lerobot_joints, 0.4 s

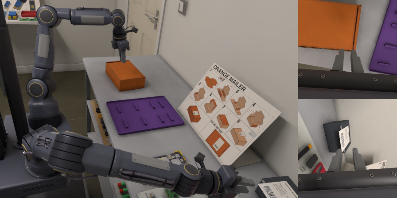R joints 65 35 44 70 37 10 -173, 642 -604 901, 95 -17 -26, 26 -5 97, 23. L joints -23 13 -8 78 -21 85 22, 470 212 960, 18 2 -98, 12 -99 0, 15. Torso joints 284. Base. Camera 126 -895 1479, 36 76 -54, 93 -36 12
{"right_j1.pos": 64.7, "right_j2.pos": 35.4, "right_j3.pos": 44.4, "right_j4.pos": 69.8, "right_j5.pos": 37.3, "right_j6.pos": 10.0, "right_j7.pos": -172.6, "right_grip.pos": 21, "left_j1.pos": -23.3, "left_j2.pos": 12.6, "left_j3.pos": -8.1, "left_j4.pos": 78.1, "left_j5.pos": -21.4, "left_j6.pos": 85.0, "left_j7.pos": 21.8, "left_grip.pos": 13, "t1.pos": 284.5, "forward.pos": 0.0, "left.pos": 0.0, "turn_left.pos": 0.0}

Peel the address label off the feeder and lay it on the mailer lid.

{"right_j1.pos": 60.7, "right_j2.pos": 40.3, "right_j3.pos": 42.3, "right_j4.pos": 64.4, "right_j5.pos": 33.9, "right_j6.pos": 9.9, "right_j7.pos": -171.0, "right_grip.pos": 21, "left_j1.pos": -23.3, "left_j2.pos": 12.7, "left_j3.pos": -8.2, "left_j4.pos": 78.0, "left_j5.pos": -21.4, "left_j6.pos": 85.0, "left_j7.pos": 21.7, "left_grip.pos": 13, "t1.pos": 284.2, "forward.pos": 0.0, "left.pos": -0.1, "turn_left.pos": 0.0}
